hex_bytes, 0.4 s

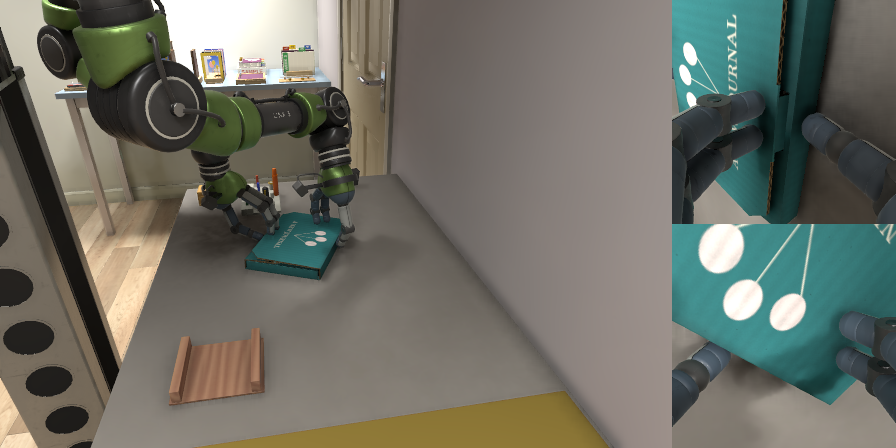R -16 418 766, -11 97 20, -48 -23 85, 63, tips 0 -41 145, 12 40 146, -12 39 147. L -154 422 767, 64 75 -17, -72 66 20, 22, tips 0 19 145, 12 -19 147, -12 -20 147. Base. Camera 453, -1 47 88, 100 1 0

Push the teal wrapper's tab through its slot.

82482B7FF81980A7FF80380080980080080080080080F7FC8037D581D8258017F5D428008008008008008008008057F4800800800
